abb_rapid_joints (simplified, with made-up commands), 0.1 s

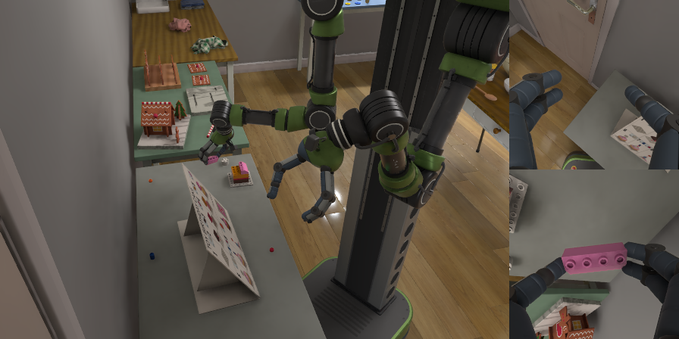R joints 55 -10 100 -27 -88 -53, 273 -552 894, 33 -27 -90, 94 13 31, 57, tips 0 -36 138, 12 38 140, -12 38 140. L joints 0 19 129 40 -97 103, 622 147 1306, 71 0 -71, 6 -100 6, 71, tips 0 44 145, 12 -44 146, -12 -44 146. Torso joints 790. Base. Camera 1111 542 1843, -57 -57 -59, -71 70 0
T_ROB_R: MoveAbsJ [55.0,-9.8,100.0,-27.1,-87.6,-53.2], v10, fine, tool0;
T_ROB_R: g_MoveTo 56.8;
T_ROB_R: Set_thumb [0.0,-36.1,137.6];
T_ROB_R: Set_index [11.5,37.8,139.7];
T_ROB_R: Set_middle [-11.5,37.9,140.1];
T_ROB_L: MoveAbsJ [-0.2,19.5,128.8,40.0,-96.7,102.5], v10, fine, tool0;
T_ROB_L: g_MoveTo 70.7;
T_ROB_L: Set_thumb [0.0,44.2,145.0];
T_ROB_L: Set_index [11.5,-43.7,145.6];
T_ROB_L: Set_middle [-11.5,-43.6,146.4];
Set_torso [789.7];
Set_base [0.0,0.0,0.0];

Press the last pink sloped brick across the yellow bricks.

T_ROB_R: MoveAbsJ [55.7,-10.8,101.2,-26.9,-87.4,-53.8], v150, fine, tool0;
T_ROB_R: g_MoveTo 42.1;
T_ROB_R: Set_thumb [0.0,-8.9,128.0];
T_ROB_R: Set_index [11.5,14.4,133.5];
T_ROB_R: Set_middle [-11.5,14.7,134.0];
T_ROB_L: MoveAbsJ [0.4,18.9,130.4,40.6,-97.3,102.8], v100, fine, tool0;
T_ROB_L: Set_thumb [0.0,44.0,145.1];
T_ROB_L: Set_index [11.5,-43.6,145.6];
T_ROB_L: Set_middle [-11.5,-43.5,146.5];
Set_base [-27.5,14.8,-0.5];
